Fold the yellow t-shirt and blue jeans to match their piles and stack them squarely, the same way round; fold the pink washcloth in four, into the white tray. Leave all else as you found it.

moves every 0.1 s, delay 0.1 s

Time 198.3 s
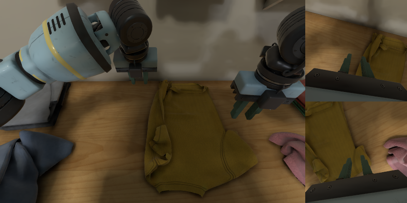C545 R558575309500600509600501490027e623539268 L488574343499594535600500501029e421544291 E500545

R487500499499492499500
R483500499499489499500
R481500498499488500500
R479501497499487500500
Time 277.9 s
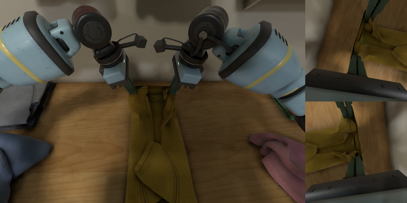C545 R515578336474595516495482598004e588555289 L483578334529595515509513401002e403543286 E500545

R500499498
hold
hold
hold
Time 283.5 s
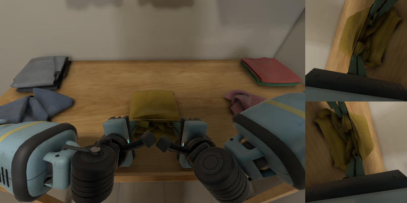C545 R517593314478550584508416553004e591525287 L484593313518552583513583446002e398560281 E500545

hold
hold
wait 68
R500500498499500500500 L500501498499500500500
R500501496498500500500 L500501495498500500500
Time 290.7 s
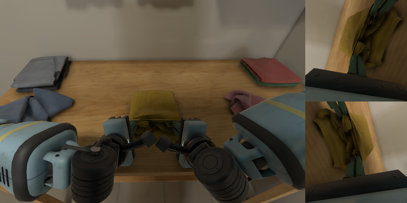C545 R517594315478550584508416553004e591525287 L484593313518552583513583446002e398560281 E500545

R501501494497499500500 L500501494497500500500
R501501493497499500500 L501502493497500500500
R501501494497500500500 L501502494497500500500
R500501495497500500510 L500501495497500500510
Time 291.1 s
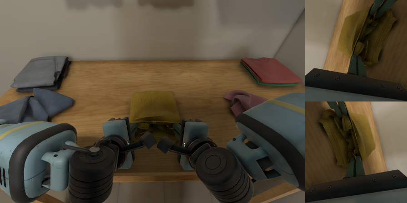C545 R517594312478554581508418556004e592524287 L485593311519555581513581442002e398560281 E500545

R500501497498500500505 L500500497498500500507
R500500498499500500506 L500500498499500500508
R500499498497500500500 L500499498497501500500
R500498497495499500500 L500499497495501500503
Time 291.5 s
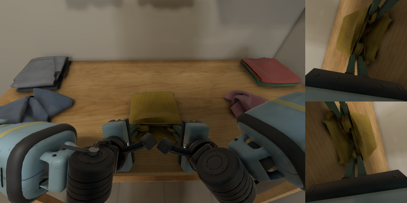C545 R517594311478556580508420559015e592524287 L485594309519558580513579440014e399560281 E500545

R500499494494499500500 L499498494494501500500
R501499492493499500500 L499499492493501500500
R502499491493499499500e503488495 L499499492493501499500
R502498490492499499503 L499498491492501499500
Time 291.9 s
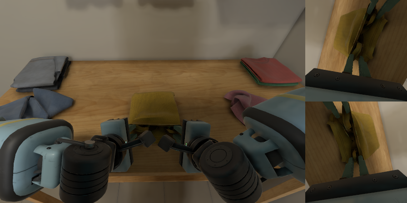C545 R517594308477563574507425566016e595521285 L484593307520565574512573433017e397558281 E500545

R501497489491499500500 L499496490491502499500e495491499
R501496490490499500505 L499496490490502499505e494489498
R501496490488499499500 L499496490489502499500
R501496491487499500506e511493491 L499495491487502499506
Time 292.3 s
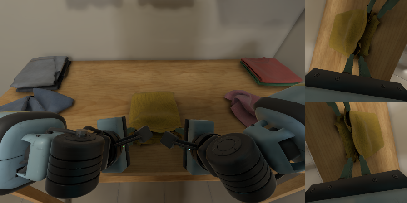C545 R518592304476572565505435575021e597516282 L484592303523573564512563423022e395556281 E500545

R500494492485498500500e514494490 L500493492485502500500
R500491492484498500506e513493490 L501490493484503500506
R500489493483499500500e512493491 L500489493484504499500
R500491494482499500505e509499494 L499489494484503500505
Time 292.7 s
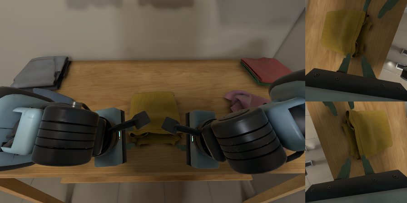C545 R518589300475585547503452588033e602512278 L484589299525585546509545411033e393551280 E500545

R499491497483499500500 L500491497484503500500
R500493499485499500504 L501493500485503499504
R499495502486499500500 L501494502486503499500
R498496504487499499503 L501495505488503499503
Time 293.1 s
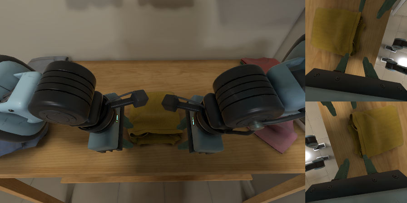C545 R518586299475594524502475597042e604512276 L484585298527593523505523403042e393548280 E500545

R497496506488499499500 L502496507489502499500
R497497507490499500503 L502498508490502500500
R498498508491499500500 L502498508492502500500
R498499507493499499500 L502498508493502499500
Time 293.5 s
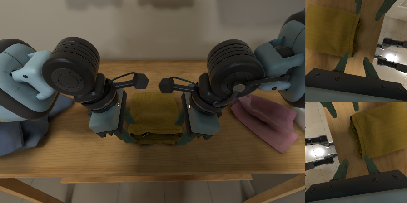C545 R517584301475597507500493600048e603514278 L484583301529596506502505400045e395548281 E500545

R499500504496500499500
L500500501499500500503
L500500500
L500500500
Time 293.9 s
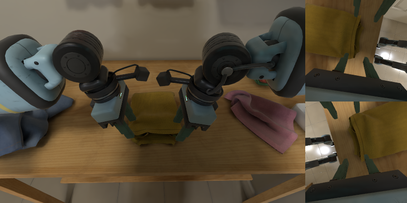C545 R516584303476597500500500600048e601515280 L485583303529596499500499400048e397549282 E500545

R500500501
hold
hold
hold
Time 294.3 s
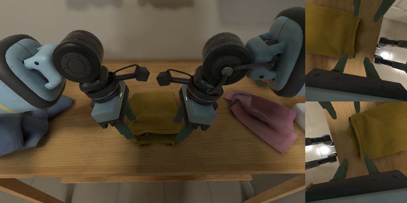C545 R516584303476597500500500600048e601515280 L485583303529596499500499400048e397549282 E500545

R500503502 L500503502
R500506504501500500497 L501506504501500500497
R500508506 L501509506502500500500
R500510507502500500500 L501510506502499500500
R500511507e497501502 L501511506502499500500
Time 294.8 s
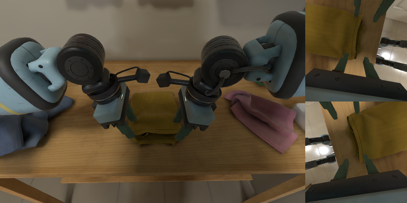C545 R516586305476597501500499600045e601517281 L485585304529596500500500400045e397550282 E500545

R500511506502500500500 L502512505502500500496
R500511506503501500500 L501512505502500500500
R500513505502501501497 L501513504502500500500
R500513504502500501500 L501513503502499500500
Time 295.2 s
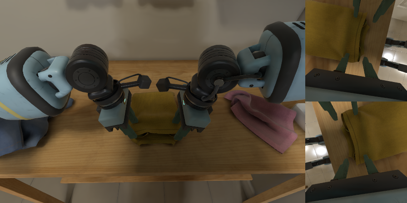C545 R516591308476597504500496600045e600518282 L486590306529596503501503400041e397553282 E500545

R500512503502500500500 L501513503502499500500e499502499
R499511502 L500512503
R499511502501500500500 L500511502502500500497
R500510501502500500500 L500511501502500500496
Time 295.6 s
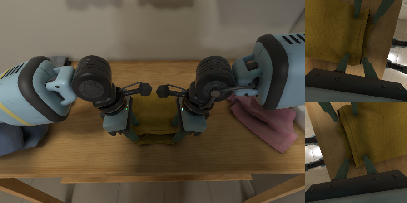C545 R516596309476597506500493600042e599520283 L486596308529595506501506400041e397554282 E500545

R500508500 L500509500
L500505500500500500503
hold
hold
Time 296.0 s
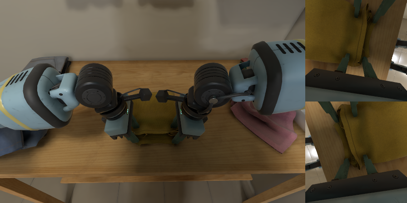C545 R516599310476597508500491600042e599522283 L486599308529595508501508400040e396556281 E500545

hold
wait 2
R500503501502501500500 L499501501502499500500
R500503501504501500500 L500502500505499500500
R500503500505501500500 L500502500506499500500
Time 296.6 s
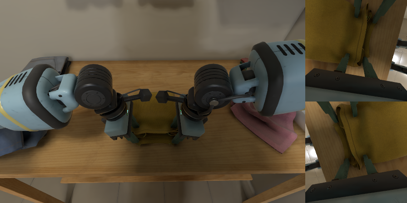C545 R516599310476596511501489599042e599522283 L486599308529595510502510401040e396556281 E500545

R500503501505501500493 L500502501505499500493
R500503502 L500502502
R501503504501500500490 L500502503500500501494
R500503505 L500502504
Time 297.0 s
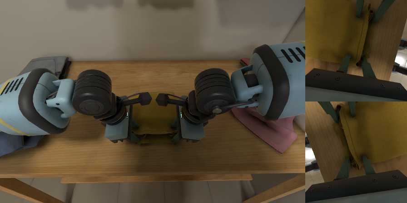C545 R516599310476596517502483599030e599521283 L486600309529594516503516401028e395557281 E500545

R500503503500500500494 L500502503500500500494
R500503504 L500502504
R500504504499500500494 L500502504500500500494
R501504504 L500502504
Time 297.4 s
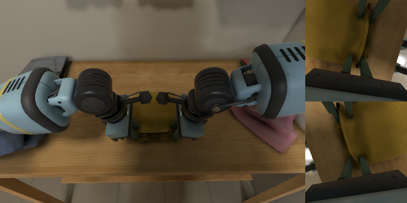C545 R516599312476595518502482598019e599521283 L486600310529594517503517401017e396557281 E500545

R501504503499500500492 L500502504499500500494
R501504504 L500502504
R500505504499500499495 L500503504500500500496
R500505504 L500503505
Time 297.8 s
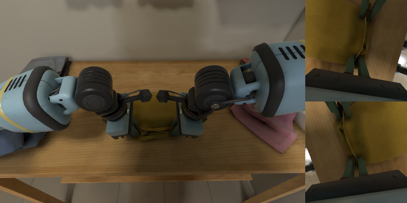C545 R516599313475595517502482598010e599521283 L486599311529594517503516401007e396557281 E500545

R501505504
L500503503
R501505502500501500495
R501505502500501500495
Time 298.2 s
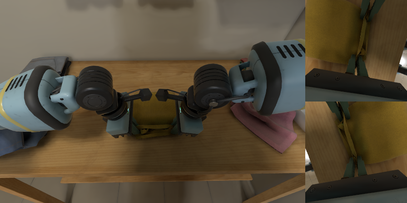C545 R516599314476595517501482598008e599521284 L486599312529594517503517401007e396557281 E500545

R501506501
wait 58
R501502501e498497500 L499499502
R501498501 L499495502
R500494501 L500491502
